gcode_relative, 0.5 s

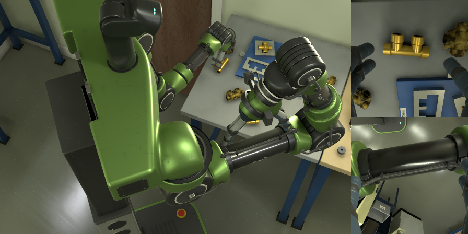R 271 -206 1579, 0 0 -100, 100 0 0, 126, tips 0 -75 146, 12 74 147, -12 74 147. L 494 480 944, -4 6 -100, 78 63 0, 91, tips 0 55 145, 12 -53 147, -12 -53 147. Base. Camera -28 -664 2531, 13 50 -85, 94 -33 -5

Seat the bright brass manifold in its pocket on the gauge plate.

T1 G91 G1 X0.4 Y0.1 Z0.0
T2 G91 G1 X-2.1 Y0.2 Z-3.9 A0.1 B0.2 C-0.5 S90.6
T2 M100 (thumb) 0.0 -1.1 0.0
T2 M100 (index) 0.0 1.2 0.0
T2 M100 (middle) 0.0 1.2 0.0
